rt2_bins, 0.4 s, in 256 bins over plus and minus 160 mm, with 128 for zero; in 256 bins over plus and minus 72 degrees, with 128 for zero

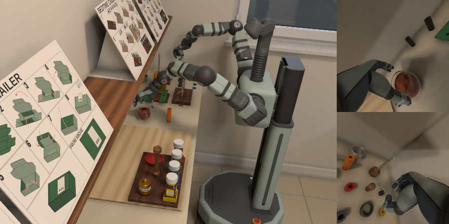R 488 -430 151, 0 0 -100, 70 -72 0, 13, tips 14 22 90, 14 57 91, 5 37 62, -8 34 55. L 609 74 78, 0 0 -100, -100 1 0, 80, tips 13 6 104, 20 -86 105, 5 -87 105, -9 -34 55. Base. Camera 330 1644 977, 8 -86 -51, -99 -13 6

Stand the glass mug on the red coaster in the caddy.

0 128 128 128 128 128 128 216 128 128 128 128 128 128 128 128 128 128 128 128 128 129 115 128 128 128 54 128 124 128 128 132 128 128 133 128 128 128 128 128 128 128
